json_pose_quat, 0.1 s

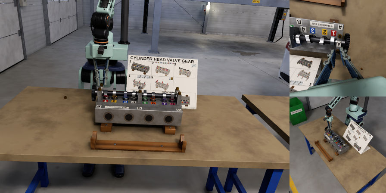R 525 48 1001, 0 0 -100, 36 -93 0, 18. Base. Camera 1587 178 1387, -92 7 -39, 5 100 7
{"arm": {"position": [0.525, 0.048, 1.001], "rotation": [0.001, -0.983, -0.185, 0.000], "gripper": 0.018}, "base": [0.000, 0.000, 0.000]}

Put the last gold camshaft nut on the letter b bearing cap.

{"arm": {"position": [0.525, 0.048, 1.012], "gripper": 0.028}}
